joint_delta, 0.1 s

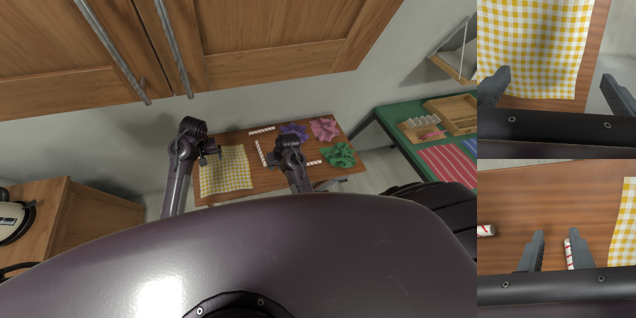R joints -15 0 2 111 3 -96 -5, 374 -239 852, -1 0 -100, 0 100 0, 30. L joints 5 -7 -18 101 -16 -109 34, 440 61 926, 0 0 -100, 0 100 0, 110. Torso joints 838. Base. Head -12 63. Camera 116 -13 1528, 44 -9 -89, -20 -98 0

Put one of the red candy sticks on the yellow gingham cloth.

R500500500498500501500497 B500500500 E500500
